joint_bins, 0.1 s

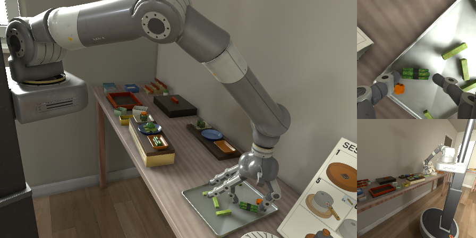R joints 72 69 32 77 -57 55 -161, 454 -513 34, 0 0 -100, -49 87 0, 62, tips 0 -44 176, 30 122 159, 0 42 178, -30 125 157. Torso joints 914. Base. Camera -198 -781 580, 67 62 -40, 70 -70 9

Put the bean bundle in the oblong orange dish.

128 128 128 128 128 128 128 103 128 130 128 128 128 128 128 126 128 128 128 128 128 128 128 128
